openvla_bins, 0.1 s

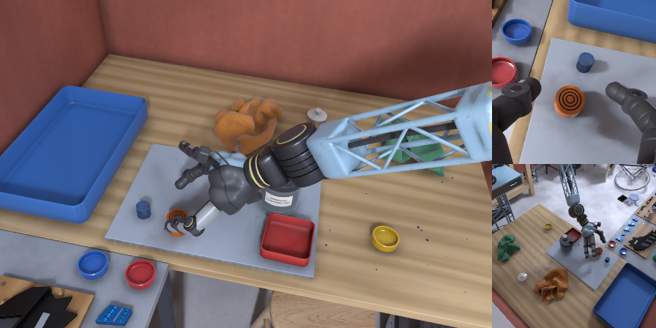R -130 75 855, -81 33 49, 9 -76 65, 76, tips 0 -51 175, 30 122 159, 0 48 178, -30 125 157. Camera 749, 6 -72 -69

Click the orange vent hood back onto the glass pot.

128 130 131 128 129 128 128 128 128 128 128 128 128 128 128 128 128 128 128
